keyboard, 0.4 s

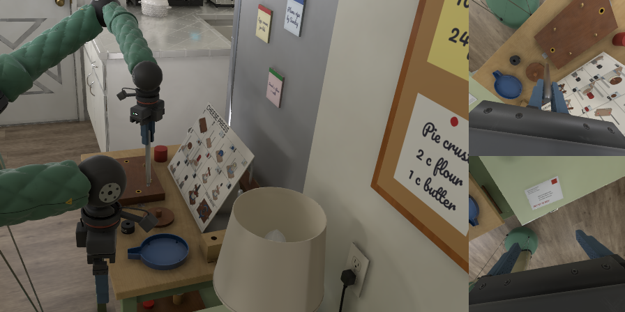R -188 665 705, 0 100 0, 17 0 -99, 110. L -208 716 1363, 1 100 0, 49 0 87, 15. Base. Camera 968, 4 48 87, 100 -9 0

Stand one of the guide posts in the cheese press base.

L> a30 f34 w29 q13 x15
